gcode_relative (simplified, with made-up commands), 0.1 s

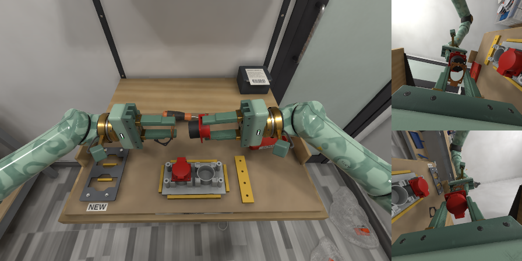R 420 -30 187, -1 99 -12, -1 12 99, 44. L 424 58 185, 1 -100 -1, 0 1 -100, 33. Base. Head 0 50. Camera 151 0 500, 64 0 -77, 0 -100 0

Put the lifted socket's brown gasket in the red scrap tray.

T1 G91 G1 X-4.9 Y-18.4 Z3.7 A-7.4 B0.0 C0.3 S34.2
T2 G91 G1 X0.0 Y0.0 Z0.0 A0.0 B0.0 C0.0 S27.6
